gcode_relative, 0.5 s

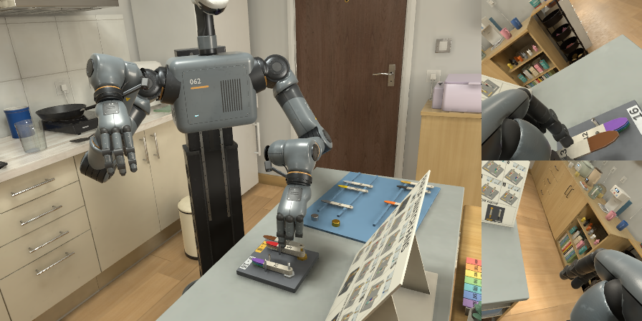R 480 -301 324, 0 0 -100, 100 0 0, 96, tips 17 -13 122, 29 106 123, 6 107 125, -18 107 121. L 590 43 88, 0 -4 -100, -83 56 -2, 2, tips 17 -33 124, 25 -60 126, 6 -44 69, -13 -41 61. Base. Camera 1334 -259 596, -91 24 -34, 28 96 -7

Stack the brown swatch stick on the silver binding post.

T2 G91 G1 X12.9 Y-32.3 Z-18.3 A-0.1 B0.1 C0.3 S0.0
